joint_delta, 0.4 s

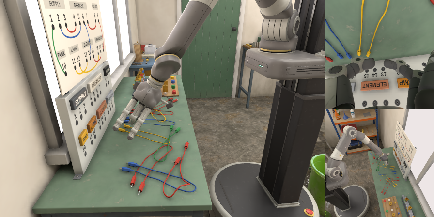R joints -39 49 -24 106 3 3 -49, 695 151 82, 50 -9 -86, 30 95 7, 18, tips 0 -23 158, 30 122 160, 0 19 160, -30 122 160. Torso joints 820. Camera 623 925 479, -5 -91 -41, -100 7 -4

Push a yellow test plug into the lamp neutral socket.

R488557455470538499551503t500499501i500503497m500502501r500503497
